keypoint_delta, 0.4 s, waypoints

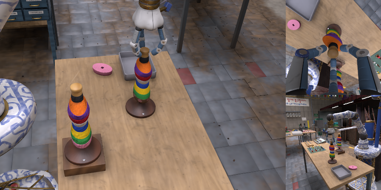R 39 554 831, -1 100 1, 31 1 -95, 40, tips 0 -28 146, 24 14 147, -24 14 146. Base. Camera 1610, 4 67 74, 100 -6 0

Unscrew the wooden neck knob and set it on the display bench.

R500500501549502479452500516t500507500i493496500m507496500 B500500500
